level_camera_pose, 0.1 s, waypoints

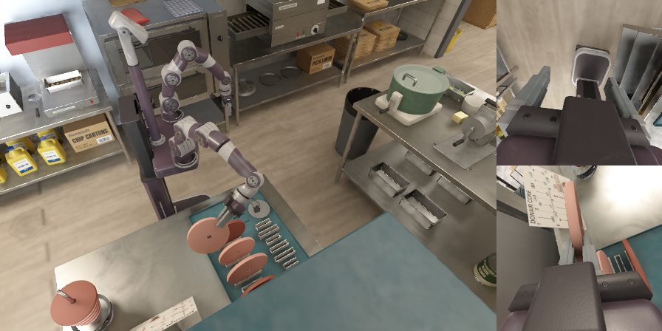R -115 1037 620, -62 62 -47, -32 35 88, 16. L -140 1169 1528, 0 100 0, 33 0 -94, 94. Base. Camera 1398, 0 75 67, 100 0 0
R471759405438562453468535588016 L465792632500600500533500406094 B500500500

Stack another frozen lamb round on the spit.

R466758401436558450471542586000 B499500500
